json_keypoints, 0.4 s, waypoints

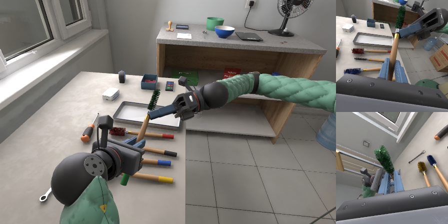R 795 -114 245, 83 54 -14, 26 -59 -77, 11. L 820 -37 199, -16 -89 -43, -98 18 0, 16. Camera 680 308 577, 14 -79 -59, -98 -20 4
{"right": {"points": [696.1, -179.1, 261.7, 791.4, -104.8, 256.4, 799.3, -123.0, 232.7]}, "left": {"points": [839.6, 70.1, 250.5, 802.6, -33.6, 199.5, 838.4, -40.0, 199.4]}}

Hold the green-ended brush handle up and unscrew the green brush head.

{"right": {"points": [735.2, -218.1, 214.8, 791.6, -115.1, 241.7, 807.8, -123.9, 233.8]}, "left": {"points": [839.1, 71.0, 249.7, 810.1, -34.7, 200.0, 829.8, -38.2, 200.0]}}
